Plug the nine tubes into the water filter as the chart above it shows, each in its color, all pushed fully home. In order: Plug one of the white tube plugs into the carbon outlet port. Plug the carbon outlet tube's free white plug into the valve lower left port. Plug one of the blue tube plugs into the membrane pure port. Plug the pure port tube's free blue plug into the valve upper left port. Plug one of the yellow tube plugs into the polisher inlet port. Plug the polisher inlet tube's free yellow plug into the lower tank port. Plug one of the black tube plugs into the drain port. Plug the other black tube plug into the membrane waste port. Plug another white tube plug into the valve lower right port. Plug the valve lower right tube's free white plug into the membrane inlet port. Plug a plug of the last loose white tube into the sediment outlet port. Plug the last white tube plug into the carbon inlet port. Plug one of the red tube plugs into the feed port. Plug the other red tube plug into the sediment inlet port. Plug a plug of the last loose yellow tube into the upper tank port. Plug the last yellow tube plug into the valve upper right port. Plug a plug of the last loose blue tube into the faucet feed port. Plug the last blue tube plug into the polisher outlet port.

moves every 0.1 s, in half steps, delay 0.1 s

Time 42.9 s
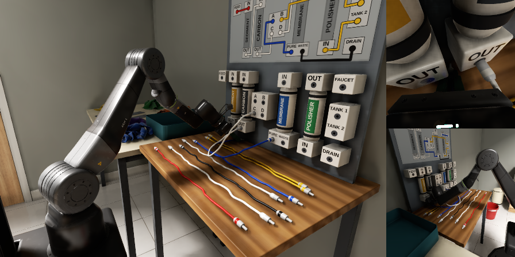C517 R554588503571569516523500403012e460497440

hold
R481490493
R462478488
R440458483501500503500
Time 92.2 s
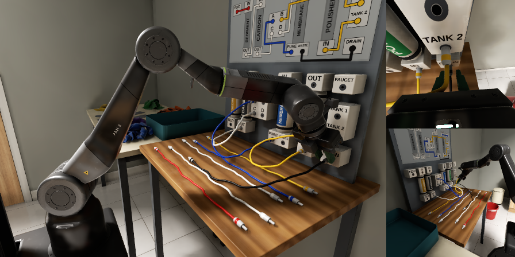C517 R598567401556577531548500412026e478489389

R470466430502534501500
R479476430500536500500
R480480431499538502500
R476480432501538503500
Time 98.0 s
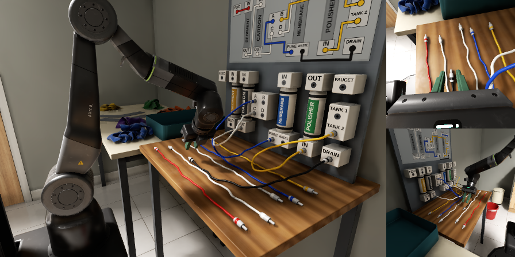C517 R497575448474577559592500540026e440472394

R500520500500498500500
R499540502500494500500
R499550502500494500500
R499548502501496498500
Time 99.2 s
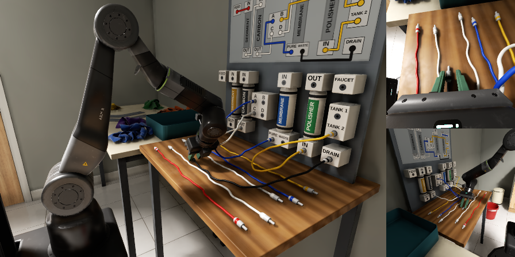C517 R500588450472577558590500544026e451476400

R496504499
hold
R500500500500500500474
hold
hold
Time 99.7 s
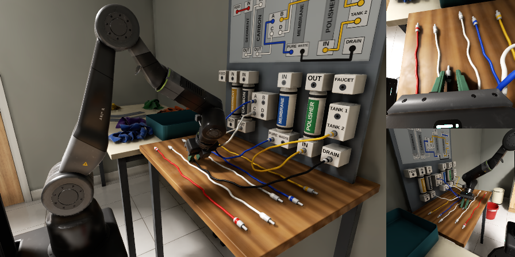C517 R499588450472576558590500544027e452476400

hold
hold
hold
R498480499
R499454497498502499500
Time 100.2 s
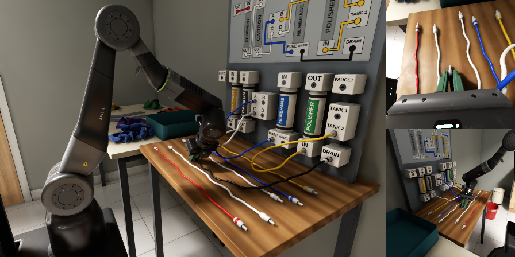C517 R499588450472576558590500544012e452476400

R502424494500508500500
R510406491502514501500
R517404483502524501500
R521412478500532500500
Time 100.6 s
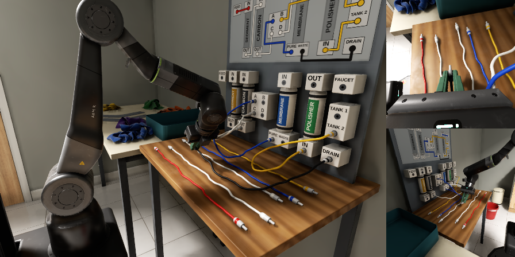C517 R501573449476576560593500538012e442473395

R524422475500536500500
R526434475502538501500
R534442478502538501500
R542448483500538500500
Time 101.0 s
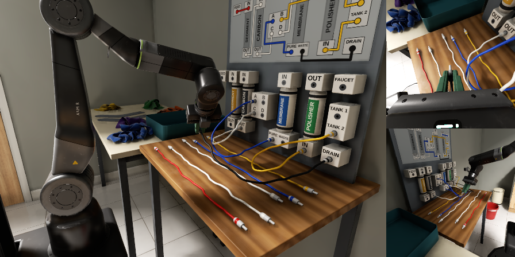C517 R506556444492576565599500512012e429469388

R557458491498538499500
R569468498498536499500
R581484506498536499500
R587498506498538499500
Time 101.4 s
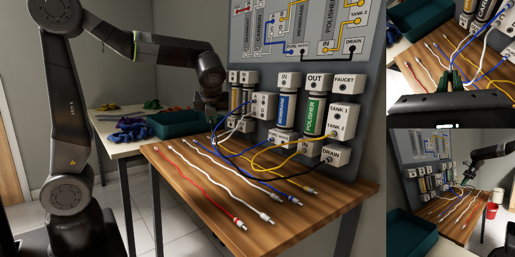C517 R518547442510576564599500483012e426469387

R585510501498538499500
R579516495498538499500
R572522488498538499500
R569526485498538499500
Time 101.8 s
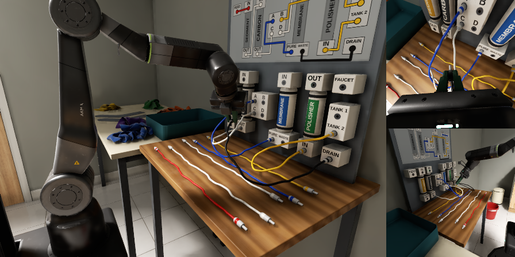C517 R537548442528577557590500456012e435471390

R566528482501538498500
R563528478501536498500
R562530476500536500500
R565534479500538500500
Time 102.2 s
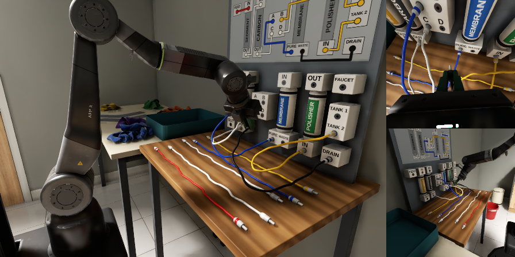C517 R552554438543577547574500432012e443473394

R568540484499536497500
R568546489499532497500
R557550502500520500500
R544546514500508500500
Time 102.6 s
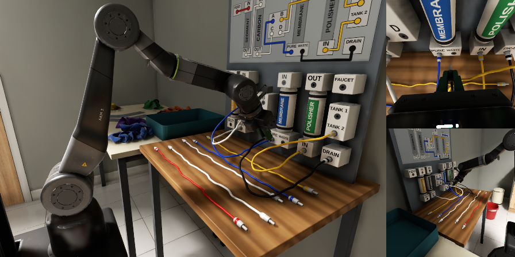C517 R568563435554577534553500415012e454477399

R532526518
R526506516
R514498509
hold
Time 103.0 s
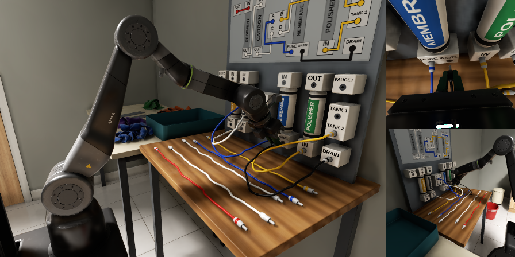C517 R576570438555577532550500413012e463482403

hold
hold
R505498504
R512498507
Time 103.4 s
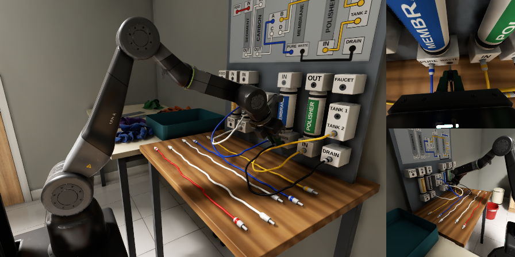C517 R577570439555577532550500413012e463482403

R516498510
R514498509
hold
hold
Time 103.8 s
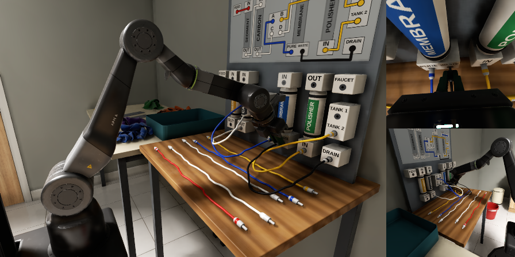C517 R580570440554578531550500413012e466484404

R504500501
hold
R506500502
R511500506
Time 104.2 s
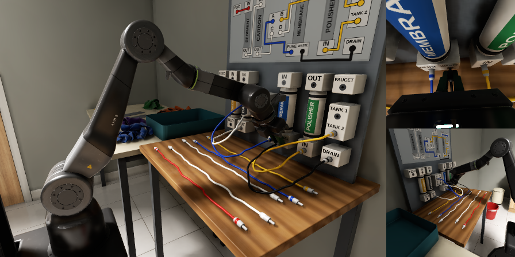C517 R580570440554578532550500413012e466484405

R517500511501500496500
R526502516
R537502522502500494500
R535502521
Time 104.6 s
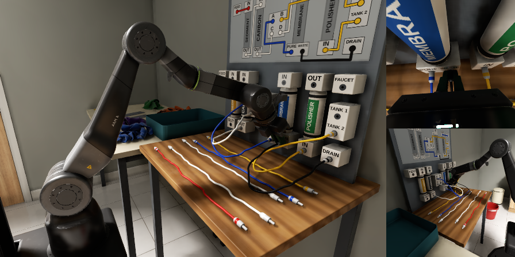C517 R581570441554578531550500414012e467485405

hold
R519500511
R506498502505500493500
R497498497
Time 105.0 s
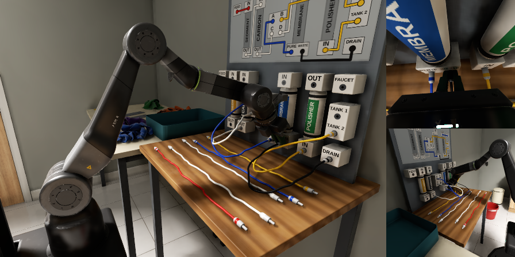C517 R581570441554578531550500413012e468485406

R491498495501500496500
hold
R492496497500500500500
hold
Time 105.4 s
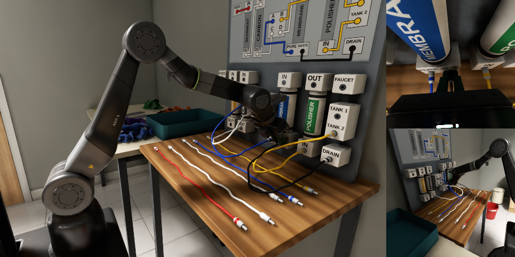C517 R581570441555577532550500413012e467484405

hold
R496496499500500500500 B500500500
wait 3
R498498499
hold
hold
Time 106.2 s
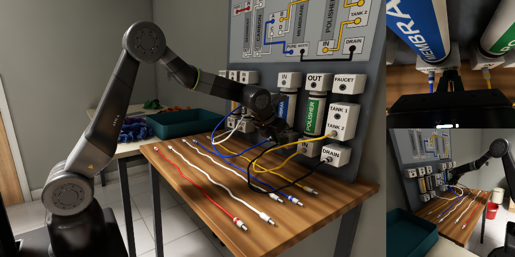C517 R581570441555577532550500413012e467484405

hold
R498498499500500500514
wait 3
R494496498
R478484490
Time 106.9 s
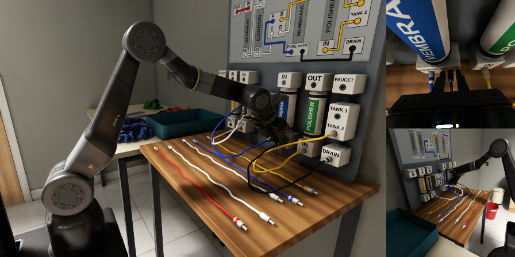C517 R581570441555577532550500413026e467484405

R459466483500496500500
R442444489500488500500
R431432502500478500500
R425428517499470502500
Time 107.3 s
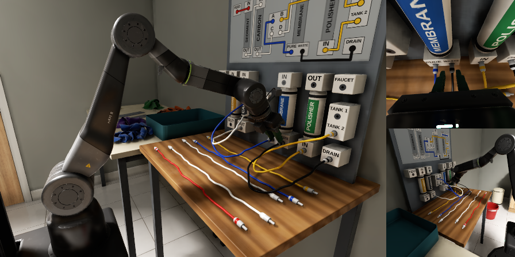C517 R574563439554577534554500416026e459479401

R425428524499464502500
R423430525500462500500
R420434522502462501500
R414442520502462501500
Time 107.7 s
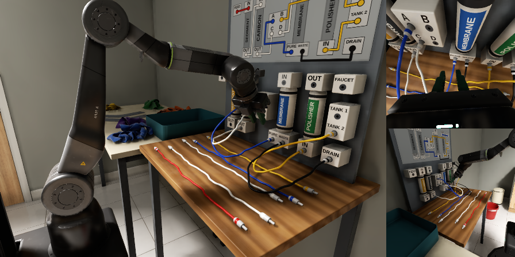C517 R557547443544577546573499432026e445473396

R409454516503462499500
R405474516503462499500
R404492518502462501500
R407514528500462500500
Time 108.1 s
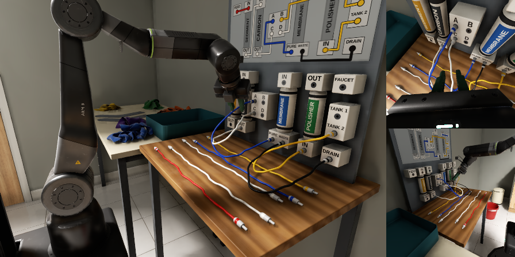C517 R537538447530576558589499455026e432470390

R410530535500462500500
R415542541500464500500
R418546544500464500500
R417550546499462502500
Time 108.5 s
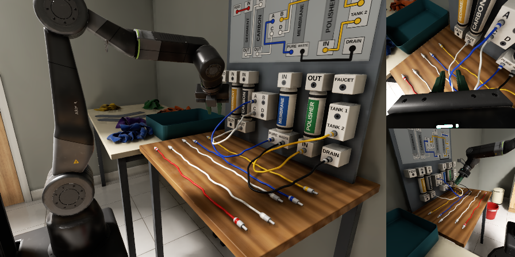C517 R518543454513576564598499482026e426469388

R417552546499462502500
R419554547500464500500
R421556548500464500500
R423556548499464502500
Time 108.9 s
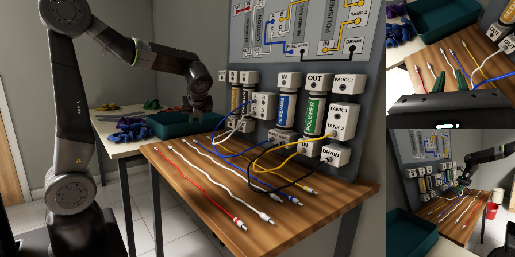C517 R499555464494576565599499510026e426469391

R423556546499464502500
R425556547500464500500
R429554542500466500500
R445542533500474500500
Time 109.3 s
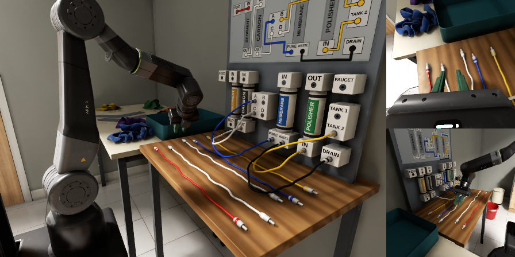C517 R482568475476576560593500537026e431471397

R462528522500482500500
R481514510
R495504502500498500500
hold
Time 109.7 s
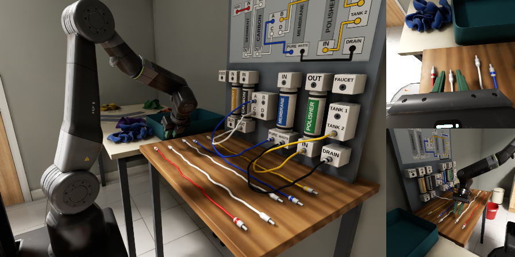C517 R473575481468577556587500550026e434472403

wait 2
R499500497
R499512497
R498528499500498500500
R498542499
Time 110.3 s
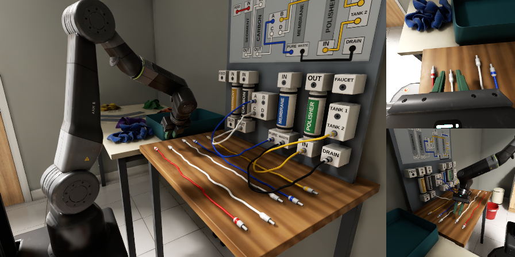C517 R473576480468577556587500550026e434472403

R498548499
R499542497
R499532497
R500516500
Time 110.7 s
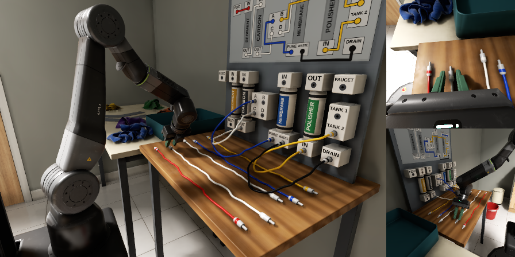C517 R473586480467577555586500551026e439474408

R500508500
hold
hold
R498500499500500500474
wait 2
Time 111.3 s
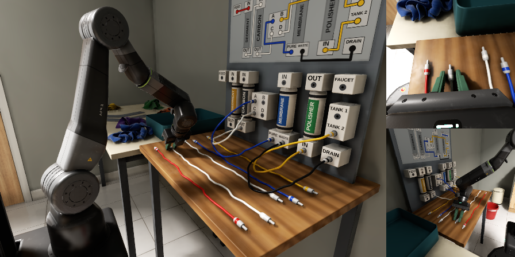C517 R473588481467576556586500551026e440475410

hold
hold
hold
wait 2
R500478500
